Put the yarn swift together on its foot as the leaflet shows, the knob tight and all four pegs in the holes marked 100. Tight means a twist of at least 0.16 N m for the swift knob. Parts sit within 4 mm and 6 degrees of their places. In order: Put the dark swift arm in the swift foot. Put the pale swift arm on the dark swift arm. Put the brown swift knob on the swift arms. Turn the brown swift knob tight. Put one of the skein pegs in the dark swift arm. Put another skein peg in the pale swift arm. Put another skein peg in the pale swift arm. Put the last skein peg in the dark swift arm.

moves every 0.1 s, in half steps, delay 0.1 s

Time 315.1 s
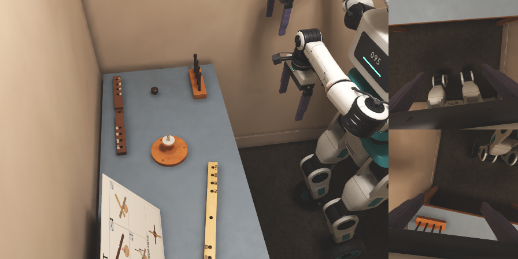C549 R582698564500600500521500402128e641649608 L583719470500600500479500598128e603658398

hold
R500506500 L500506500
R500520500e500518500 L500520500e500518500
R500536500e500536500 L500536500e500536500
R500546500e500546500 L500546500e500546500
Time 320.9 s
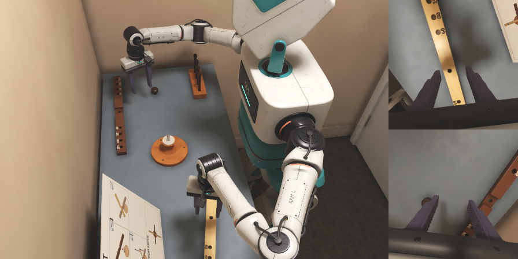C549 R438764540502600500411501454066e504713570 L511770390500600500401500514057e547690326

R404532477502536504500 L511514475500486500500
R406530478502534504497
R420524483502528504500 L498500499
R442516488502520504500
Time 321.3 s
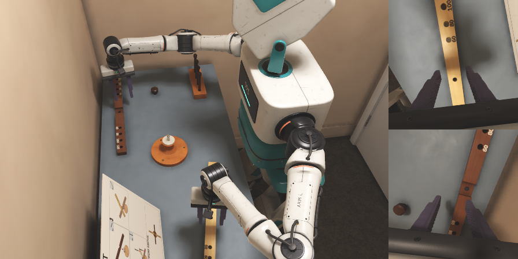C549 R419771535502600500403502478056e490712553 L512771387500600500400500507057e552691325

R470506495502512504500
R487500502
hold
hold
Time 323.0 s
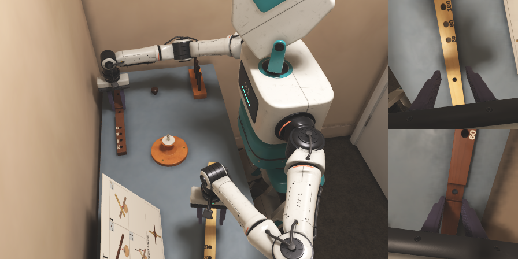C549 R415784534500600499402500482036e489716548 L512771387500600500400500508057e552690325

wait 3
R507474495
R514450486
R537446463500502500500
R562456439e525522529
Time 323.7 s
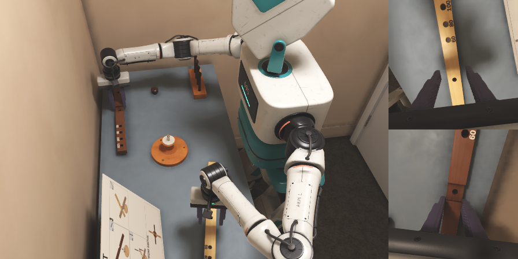C549 R418778532499600500402499483036e491715552 L512771387500600500400500508057e552690325

R575462430500502500500
R575464430
R573464428e507494516
R575464427498502496500e499472517
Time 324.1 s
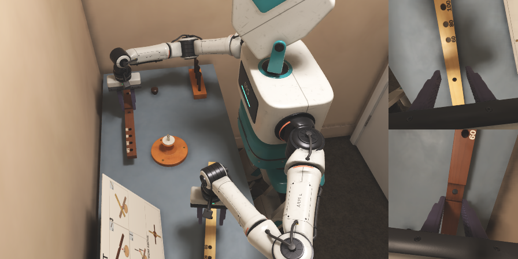C549 R434770517498600500401498484036e496718558 L512771387500600500400500508057e552691325

R573462428e493462515
R575462427e488458508
R575464427498502499500e485454503
R575464427e481452495
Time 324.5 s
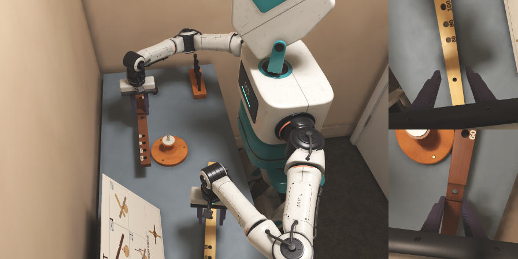C549 R450762501499600501401499485036e493710560 L512771387500600500400500508057e552691325

R575462427e477456483
R572462427497502497500e475462474
R571466429e473458467
R564476436500502497500e474468462
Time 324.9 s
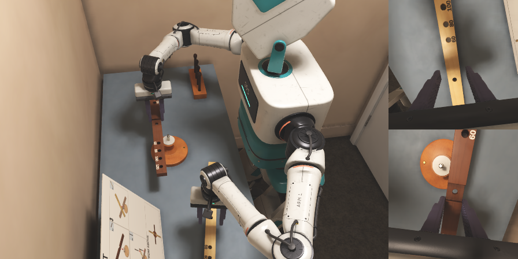C549 R466754486499600500401499487036e488700555 L512771387500600500400500508057e552691325

R539502460
R515528482
R504526495
hold
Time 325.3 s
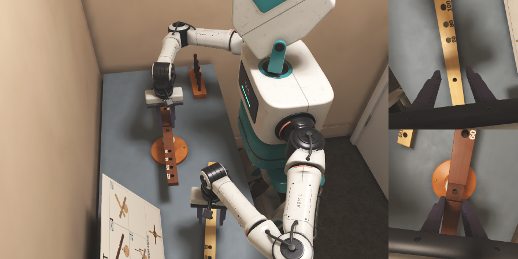C549 R473756478500600501401500488036e486701551 L512771387500600500400500508057e552691325

hold
hold
R500502500
R499506502500498500500
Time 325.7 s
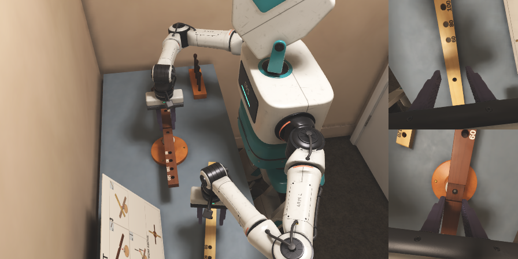C549 R473756478500600500401500488036e487701551 L512771387500600500400500508057e552691325

R499510502
R499510504
R500510503499498502500
R500510500
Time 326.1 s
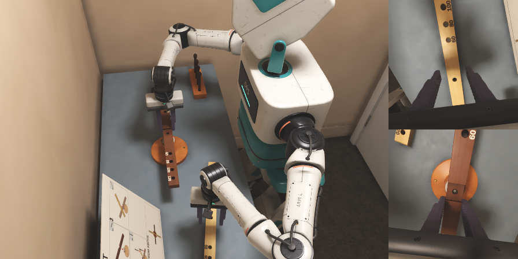C549 R473759479500600500401500486036e487702552 L512771387500600500400500508057e552691325

R500510500
R500510500
R500510500
R500510500
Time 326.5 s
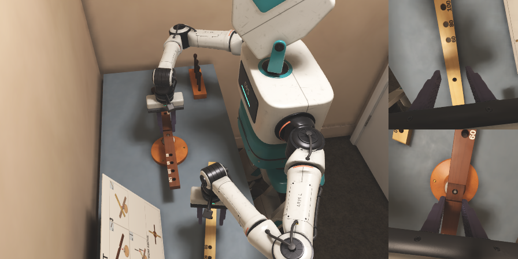C549 R473761479499600500401499486036e487703552 L512771387500600500400500508057e552691325

R500512500
R500512500
R500510500
R500510500
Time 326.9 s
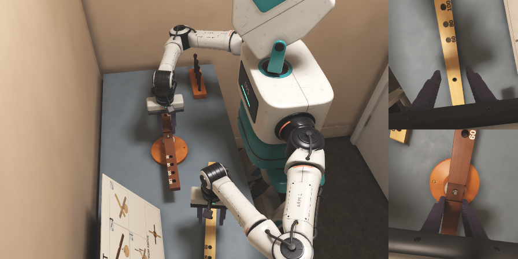C549 R473764479499600500401499486036e488704552 L512771387500600500400500508057e552691325

R500510500
R500510500
R500510500
R500506500
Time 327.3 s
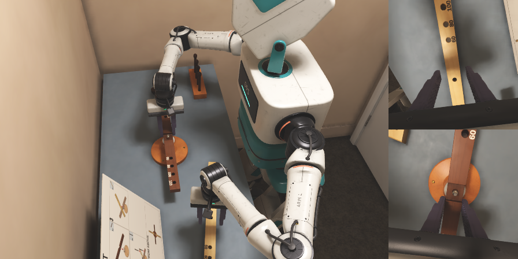C549 R473766479500600500401499486036e488705553 L512771387500600500400500508057e552690325

R500500500
hold
hold
hold
hold
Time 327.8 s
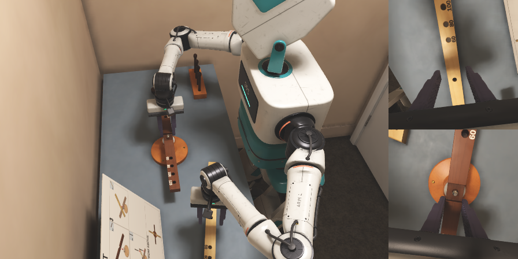C549 R473766479499600500401499486036e488705553 L512771387500600500400500508057e552691325

hold
R500500500500500500520
hold
hold
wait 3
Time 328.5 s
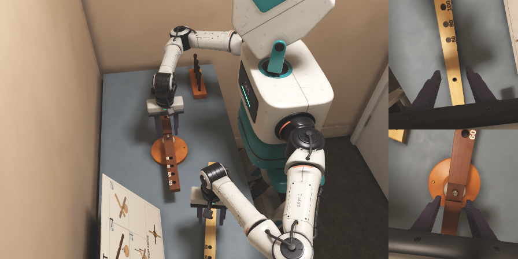C549 R473766479500600500401500486056e488705553 L512771387500600500400500508057e552691325

R500472500 L501518498
R499446504 L503536500
R494444526501492498500 L503542500
R487458552501484498500 L502540501
